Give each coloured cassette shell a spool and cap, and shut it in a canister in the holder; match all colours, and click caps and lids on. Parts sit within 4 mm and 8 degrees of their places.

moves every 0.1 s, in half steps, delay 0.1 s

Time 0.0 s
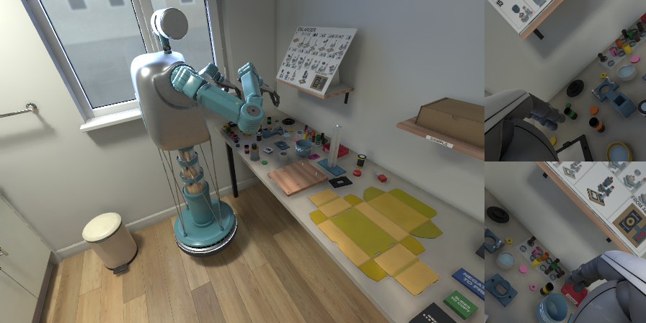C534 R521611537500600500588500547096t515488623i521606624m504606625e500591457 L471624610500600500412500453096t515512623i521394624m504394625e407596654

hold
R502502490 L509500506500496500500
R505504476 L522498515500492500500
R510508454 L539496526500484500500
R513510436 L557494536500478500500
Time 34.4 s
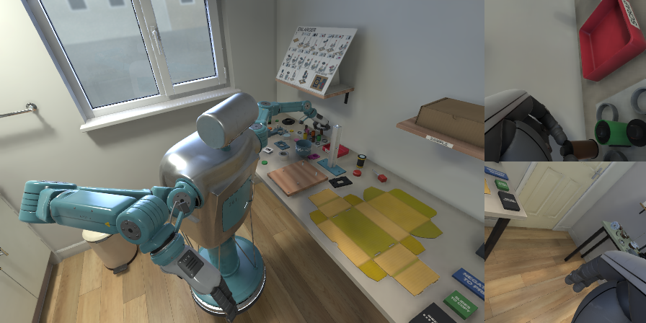C534 R472624310500600500583500444096t515488623i521606624m504606625e382581345 L613677586522590538410503544007t518470607i518438608m507456565e518622551

L457472532498486499500m500499498
L472488521500490504500
L487500510503496508500
L494506504504498510500
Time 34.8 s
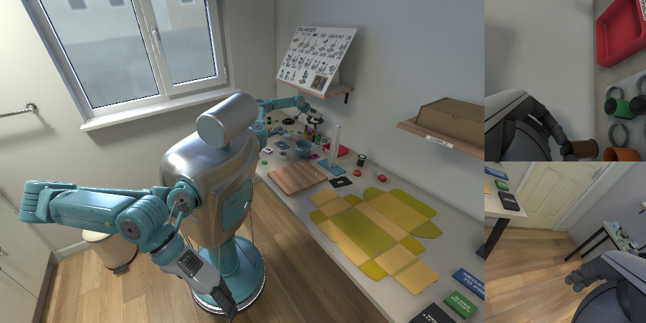C534 R472624310500600500583500444096t515488623i521606624m504606625e382581345 L604670593519590539406505533008t518469607i518438608m507455563e511619552

hold
hold
hold
L500510500
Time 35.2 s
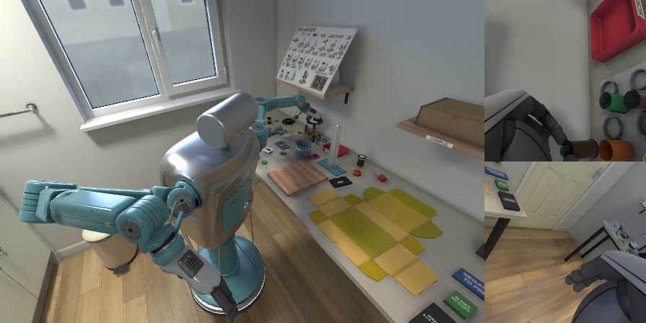C534 R472624310500600500583500444096t515488623i521606624m504606625e382581345 L603671593514590541405500532008t518469607i518438608m507455563e512617551

L497522501499502502500
L497526501
L500524500
L501520498
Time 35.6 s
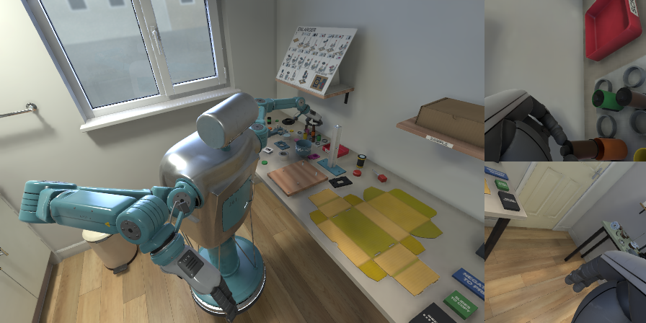C534 R472624310500600500583500444096t515488623i521606624m504606625e382581345 L603674594514590541406500533008t518469607i518438608m507455563e512619552

L501520498
L502522501
L502524501
L503520499
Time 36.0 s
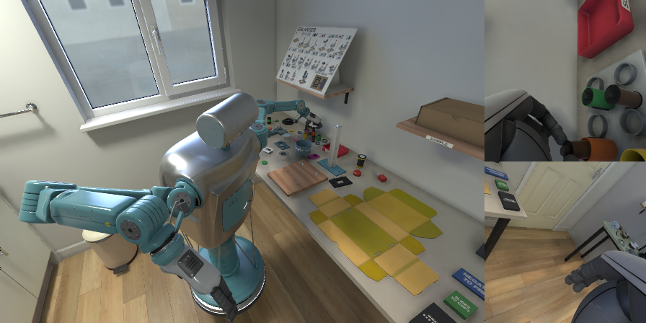C534 R472624310500600500583500444096t515488623i521606624m504606625e382581345 L603679593514590541406500533008t518469607i518438608m507455563e513621552

L500514500
L500508500
hold
hold
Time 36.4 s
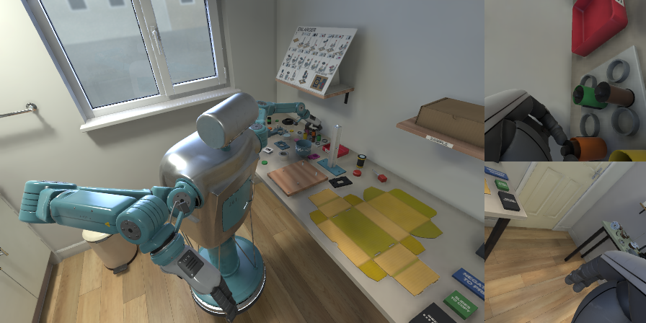C534 R472624310500600500583500444096t515488623i521606624m504606625e382581345 L603682593514590541406500533008t518469607i518438608m507455563e514622551

hold
Lt500498499i501503499
L500502500t501500500i500501500
Lt500501500i500499500
L500500500t500502500i500498500
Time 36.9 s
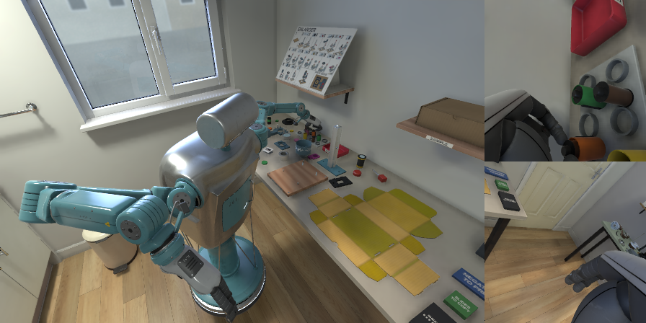C534 R472624310500600500583500444096t515488623i521606624m504606625e382581345 L603682593514590541406500533008t518470607i518438608m507455563e514622551

L500498500t500503500i500497500
L500496500t499504500i499497500
L500484500t499502500i499496500m500501503
L497472497m500501506
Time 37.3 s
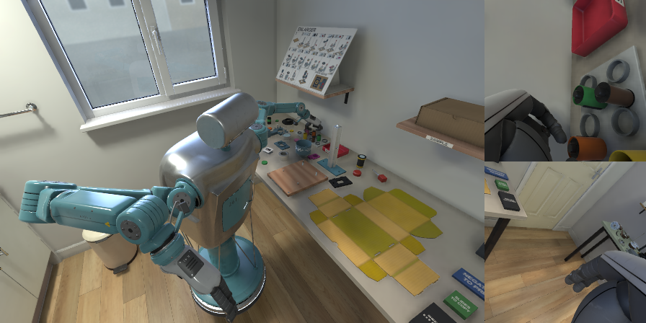C534 R472624310500600500583500444096t515488623i521606624m504606625e382581345 L603681593514590541406500533014t517474607i517434608m507456563e513622551

L488468487501500498500i500499500
L476474473501502498500t500501500i500499500m500500506
L462480455500504500500m500500506
L451482439500506500500
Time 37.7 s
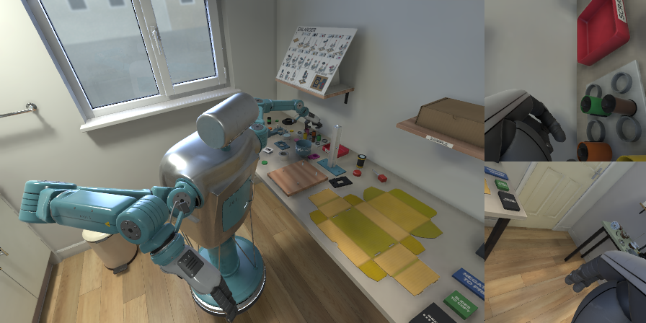C534 R472624310500600500583500444096t515488623i521606624m504606625e382581345 L600676589515590541406500534015t517474607i517432608m507456570e509618552

L439478432498506499500e426450490
L435472431497506501500m500500501e425450483
L438474439497506501500e432460481
L447482444497508501500e445460480
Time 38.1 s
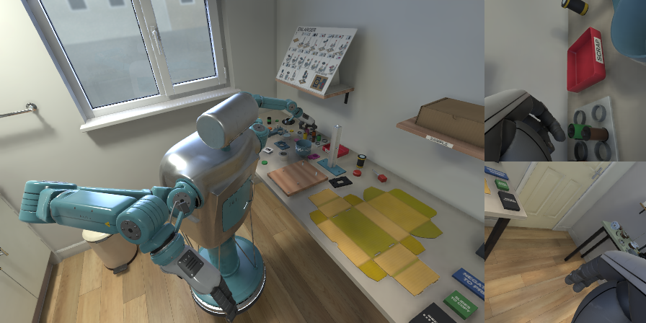C534 R472624310500600500583500444096t515488623i521606624m504606625e382581345 L587671575517590540407500538015t517475607i517432608m507456574e493608550

L463494453496510500500e486422475
L476504475500504500500e529392466
L488504497502496501500e534422475
L493502506e515474491
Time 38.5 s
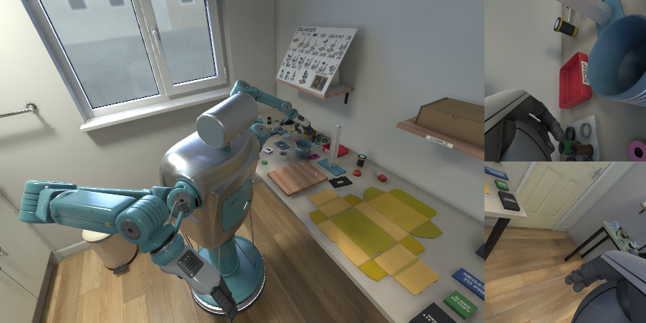C534 R472624310500600500583500444096t515488623i521606624m504606625e382581345 L580670568518590540409500541015t517475607i517432608m507457574e490592544

hold
hold
B499500501
B496503511
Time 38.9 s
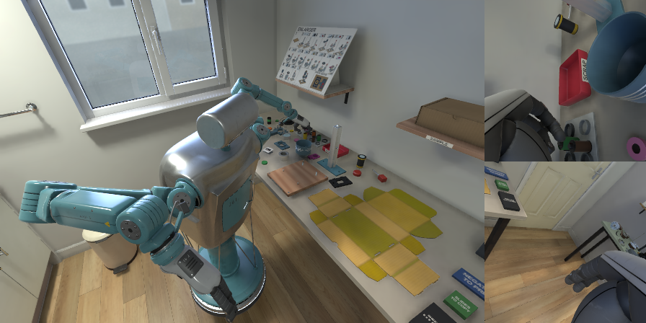C534 R472624310500600500583500444096t515488623i521606624m504606625e382581345 L579670568517590540408500540015t517475607i517432608m507457574e492588543

L500500500 B491507528
B485510545
B482512554
B482512552
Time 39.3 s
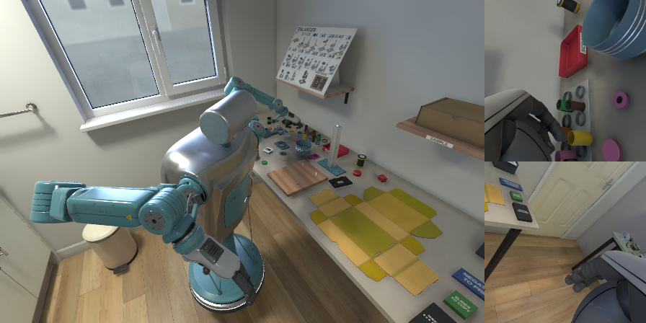C534 R485624321500600500589500455096t515488623i521606624m504606625e392581344 L560670590512590541404500529015t517475607i517432608m507456574e476588554

B485510542
B491506525
hold
L501498496502500501500
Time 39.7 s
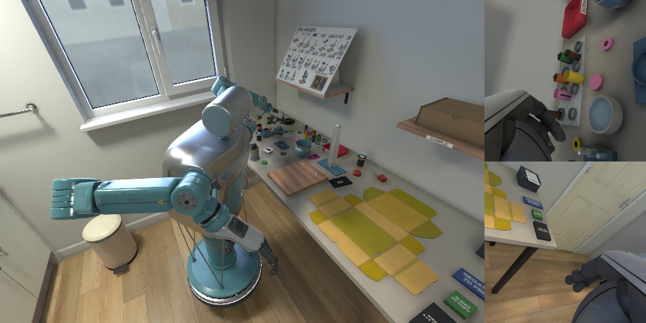C534 R494624330500600500593500463096t515488623i521606624m504606625e399581345 L545670605509590542402500520015t517475607i517432608m507456574e464589561

hold
L499500502
hold
hold
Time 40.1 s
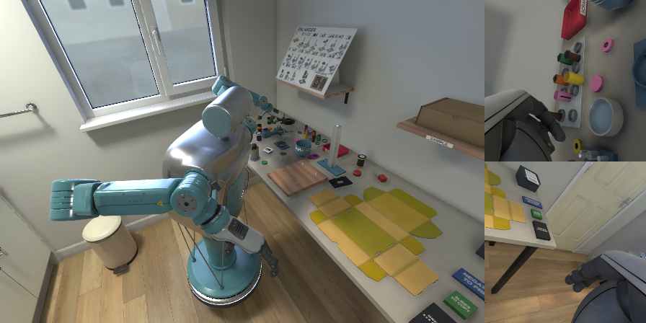C534 R493624329500600500593500462096t515488623i521606624m504606625e399581344 L546669604509590543402500521015t517475607i517432608m507456574e465588561

hold
L516502491500502500500
L533502481
L555502470500506500500
L571504464500508500500
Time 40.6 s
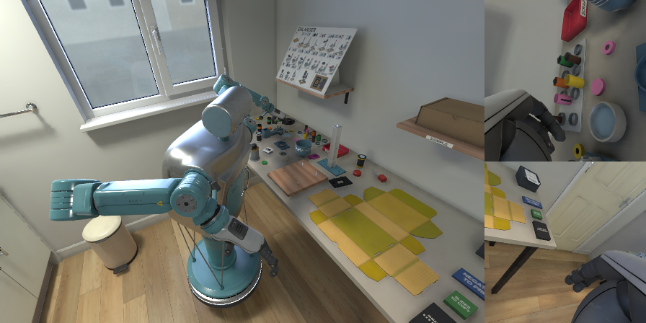C534 R493624329500600500593500462096t515488623i521606624m504606625e398581344 L549670602509590542402500522015t517475607i517432608m507456574e468587561

L586506457500508500500
L595508452500508500500
L596508448501508498500
L596510448501510498500
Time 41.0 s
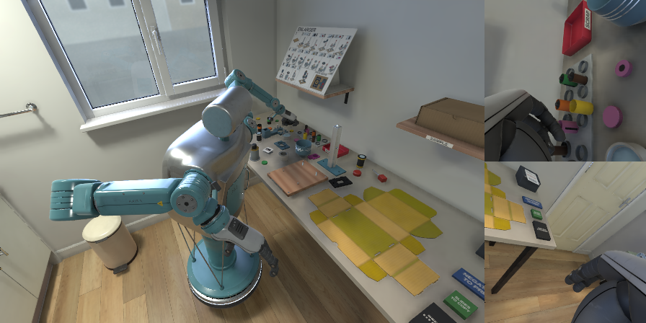C534 R493624329500600500593500462096t515488623i521606624m504606625e399581345 L567671593511590542404499527015t517475607i517432608m507456574e486581562

L596512450500510500500
L593516451500510500500
L583518454501508498500
L570520461499506497500
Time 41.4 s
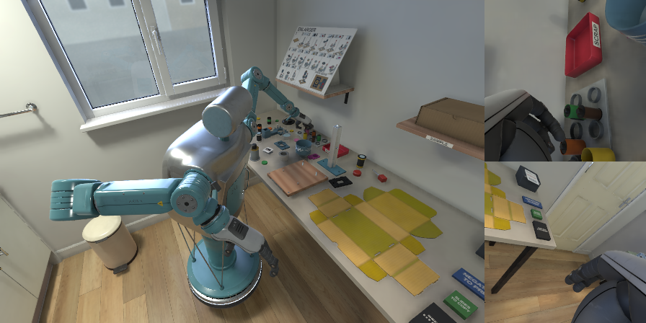C534 R493624329500600500593500462096t515488623i521606624m504606625e399581345 L587673582514590541406499534015t517475607i517432608m507456574e508580559

L549520474498506499500
L529518486500504500500
L514510493
hold
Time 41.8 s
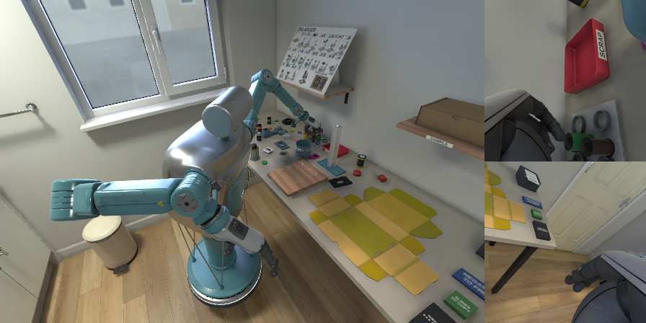C534 R493624329500600500593500462096t515488623i521606624m504606625e399581345 L599678576516590540407500537015t517475607i517432608m507456574e520583557

L500500500
hold
L500502500
L502508501
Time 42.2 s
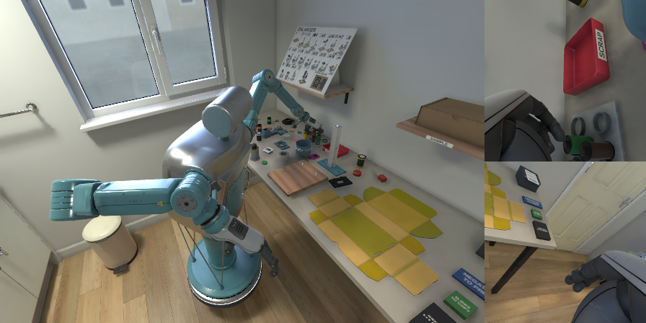C534 R493624329500600500593500462096t515488623i521606624m504606625e399581344 L599678575516590540407500537015t517475607i517432608m507456574e520583557

L503518503501502498500
L501526503
L499528502t500497500i500503500
L502524501t500494500i500506500
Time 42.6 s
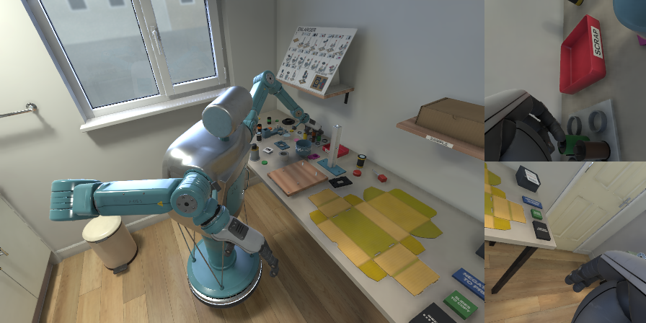C534 R493624329500600500593500462096t515488623i521606624m504606625e399581344 L599682576517590540408500538015t517475607i517432608m507456574e522585558

L500518500i501506500
Li501506500
Lt500503499i500501499
L500502500t500501499i500503498m500500499
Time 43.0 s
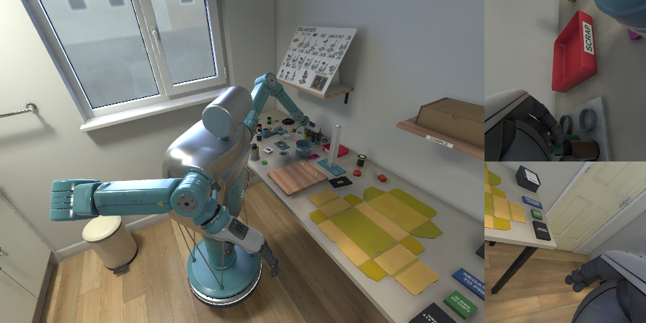C534 R493624329500600500593500462096t515488623i521606624m504606625e399581344 L599685576517590541408501538008t517470607i518437609m507457574e523587558

Lt501497498i501504497m500500497
Lt501495498i501504498
Lm500500497
Lt501495498i501506498m500500497
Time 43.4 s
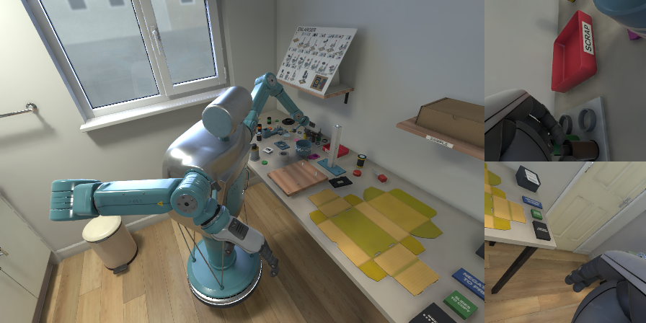C534 R493624329500600500593500462096t515488623i521606624m504606625e399581344 L599685576517590541408500538008t517470606i518438607m507456571e523587558

Lm500500497
L500500500m500500497
L500488500
L499474502m500500497
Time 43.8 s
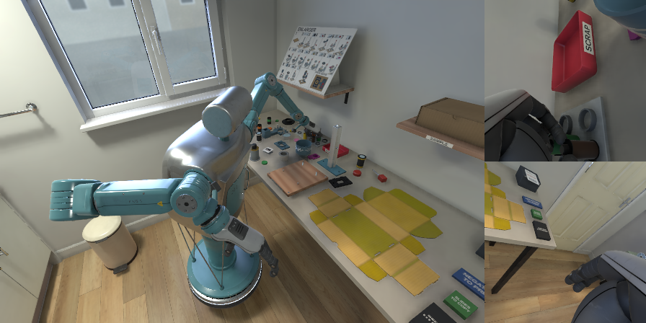C534 R493624329500600500593500462096t515488623i521606624m504606625e399581344 L599685576517590541408500538007t518469606i518438608m507456568e523587558

L494460509500494500500
L487456516499490502500m500500497
L475452531499486502500
L466450542498484499500
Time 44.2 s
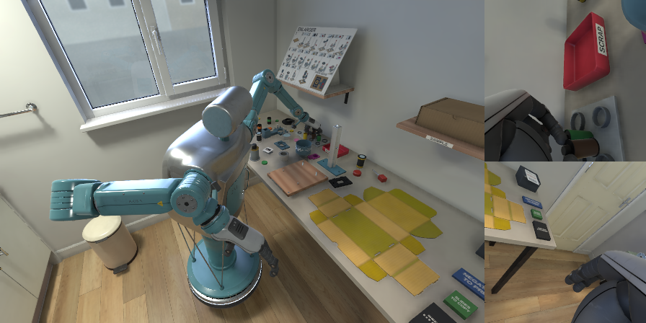C534 R493624329500600500593500462096t515488623i521606624m504606625e399581344 L597677578515590541406500534007t518469606i518438608m507456564e518581557

L463460543500484500500m500499499
L467476539500486500500
L478494528499490502500
L486508518499494502500
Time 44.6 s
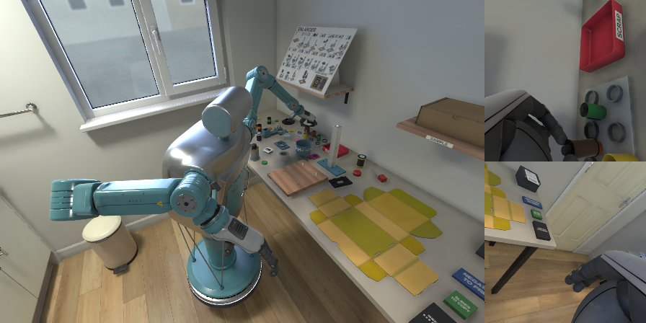C534 R493624329500600500593500462096t515488623i521606624m504606625e398581344 L591670586511590542403500524007t518469606i518438608m507456563e512578557

L494508509502496501500
hold
L500500500
hold
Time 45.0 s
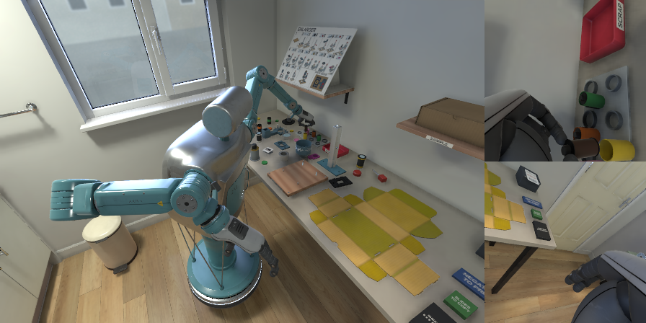C534 R493624329500600500593500462096t515488623i521606624m504606625e399581344 L589671589509590543402500521007t518469606i518438608m507455563e512578556

hold
L497504501
L495508502
L495512502
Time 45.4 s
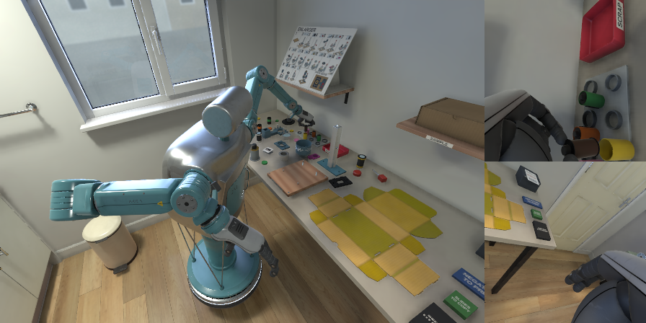C534 R493624329500600500593500462096t515488623i521606624m504606625e399581344 L588671589509590543402500521007t518469606i518438608m507455563e512578557

L497514501
L498518499
L501522498
L503522499498500499500
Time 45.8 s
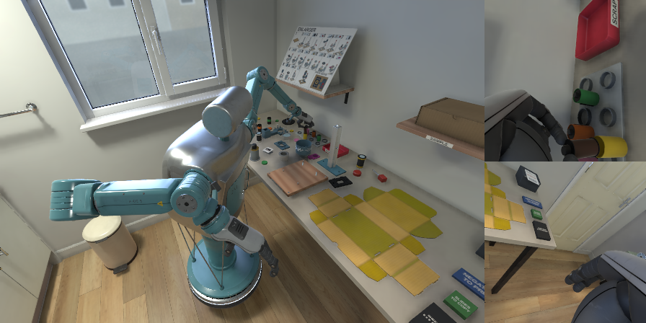C534 R493624329500600500593500462096t515488623i521606624m504606625e399581344 L588675589509590543402500521007t518469606i518438608m507455563e514580557

L503522499
L500524500e507516509
L503526499e510518508
L503522499
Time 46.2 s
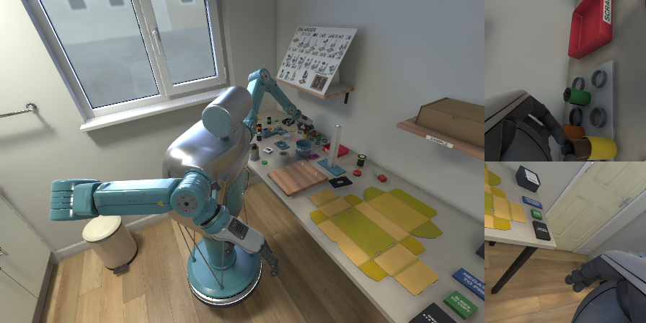C534 R493624329500600500593500462096t515488623i521606624m504606625e398581344 L588679589509590542402500521007t518469606i518438608m507455563e515582559

L501516498
L500506500
L500502500
hold
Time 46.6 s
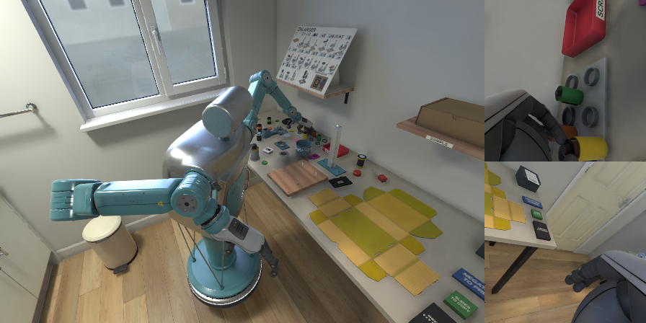C534 R493624329500600500593500462096t515488623i521606624m504606625e398581344 L588682589509590542402500521007t518469606i518438608m507455563e517584559

hold
hold
L500502500t500497498i501505498
Lt500499499i500502499
Lt500501500i500499500
